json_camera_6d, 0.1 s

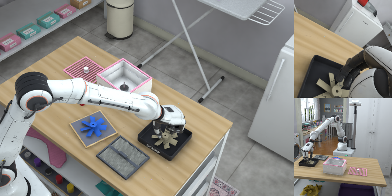R 79 144 1635, -5 70 71, 81 -39 44, 34, tips 21 39 177, 34 94 178, 9 94 178, -14 57 92, -30 56 83. Base. Camera 1318, 6 -70 -71
{"arm": {"position": [0.079, 0.144, 1.635], "rotation": [-0.583, -0.598, 0.550, 0.811, -0.386, 0.440], "gripper": 0.034, "thumb": [0.021, 0.039, 0.177], "index": [0.034, 0.094, 0.178], "middle": [0.009, 0.094, 0.178], "ring": [-0.014, 0.057, 0.092], "little": [-0.030, 0.056, 0.083]}, "base": [0.000, 0.000, 0.000]}

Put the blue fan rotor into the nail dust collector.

{"arm": {"position": [0.068, 0.121, 1.614], "rotation": [-0.605, -0.587, 0.538, 0.795, -0.402, 0.455], "gripper": 0.024, "thumb": [0.022, 0.045, 0.176], "index": [0.033, 0.092, 0.177], "middle": [0.009, 0.092, 0.177], "ring": [-0.014, 0.057, 0.092], "little": [-0.030, 0.056, 0.084]}, "base": [0.000, 0.000, 0.000]}
